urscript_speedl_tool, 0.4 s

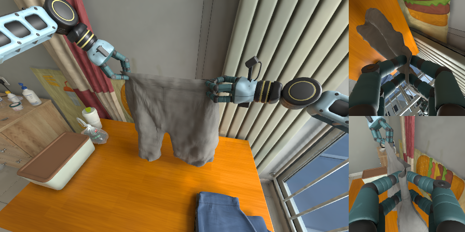R 119 208 394, -81 20 55, 56 1 83, 0, tips 19 -10 129, 19 4 127, -19 7 128, -19 -8 128. L -190 202 487, 52 82 24, 54 -53 65, 0, tips 18 9 129, 19 -7 128, -19 -9 130, -19 7 129. Base. Head 8 40. Camera 749, 0 64 76, 100 0 0

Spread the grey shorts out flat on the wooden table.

speedl(in_tool([0.000, 0.000, 0.000, 0.00, 0.00, 0.00]), a=5) # right
rq_move(255) # right
set_thumb([0.000, 0.000, 0.000]) # right
set_index([0.000, 0.000, 0.000]) # right
set_middle([0.000, 0.000, 0.000]) # right
set_ring([0.000, 0.000, 0.000]) # right
speedl(in_tool([0.000, 0.000, 0.000, 0.00, 0.00, 0.00]), a=5) # left
rq_move(255) # left
set_thumb([0.000, 0.000, 0.000]) # left
set_index([0.000, 0.000, 0.000]) # left
set_middle([0.000, 0.000, 0.000]) # left
set_ring([0.000, 0.000, 0.000]) # left
set_base([0.000, 0.000, 0.000])
set_head([0.00, 0.00])
